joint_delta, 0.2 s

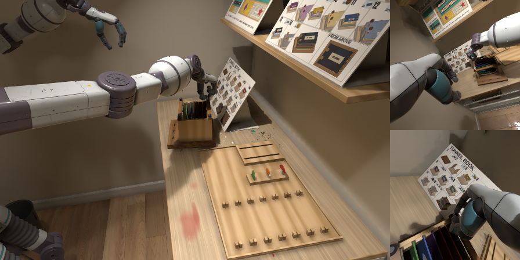R joints 92 -10 -78 29 50 -49 35, 974 207 165, 7 3 -100, 97 22 7, 2, tips 24 41 133, 27 71 135, 9 56 79. L joints 73 81 -35 124 75 -76 34, 588 393 462, 11 -1 -99, -99 11 -11, 30, tips 21 -33 153, 30 -83 155, 6 -83 155. Torso joints 532. Base. Camera 408 -855 746, 34 77 -54, 90 -44 -5

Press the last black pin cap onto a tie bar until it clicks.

R497497501494498505498498t501505498i500495498m500500500 L500500500500500500500501t500500500 B500500500
